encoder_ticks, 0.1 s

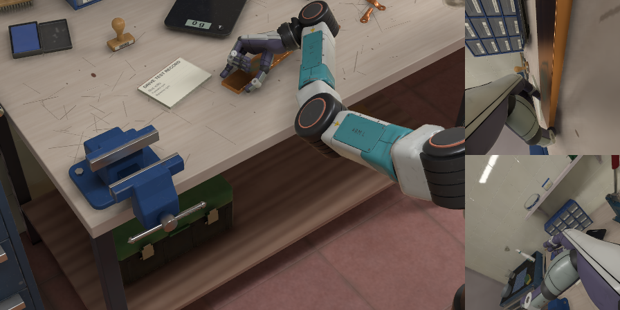R joints 111 23 -65 121 -136 77 -17, 464 130 1358, 35 93 -9, 92 -36 -13, 93, tips 15 -10 122, 21 103 119, 4 105 123, -13 105 119, -28 101 98. L joints 64 -1 -57 53 -17 -102 26, 669 127 877, -15 80 -59, -98 -20 -2, 34, tips 12 -11 122, 15 -84 123, 7 -36 87, -9 -32 78, -18 -32 70. Torso joints 363. Camera -372 936 2014, 55 -42 -72, -62 -79 -1
3308,2309,1312,3423,499,2929,1849,93,15,-10,122,21,103,119,4,105,123,-13,105,119,-28,101,98,2775,2034,1396,2650,1851,885,2347,34,12,-11,122,15,-84,123,7,-36,87,-9,-32,78,-18,-32,70,363

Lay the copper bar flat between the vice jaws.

3307,2309,1312,3423,498,2928,1849,93,15,-10,122,21,103,119,4,105,123,-13,105,119,-28,101,98,2773,2036,1395,2651,1853,887,2350,34,16,-11,122,15,-84,123,7,-36,87,-9,-31,78,-18,-33,71,364
